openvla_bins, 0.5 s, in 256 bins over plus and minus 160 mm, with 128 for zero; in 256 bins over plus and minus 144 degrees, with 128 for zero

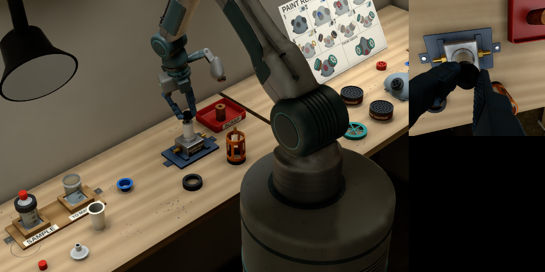R -40 -72 1995, 22 75 63, 93 -35 9, 23. Base. Camera 1279, -6 -80 -60

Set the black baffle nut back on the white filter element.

127 129 128 128 128 128 34 128 128 128
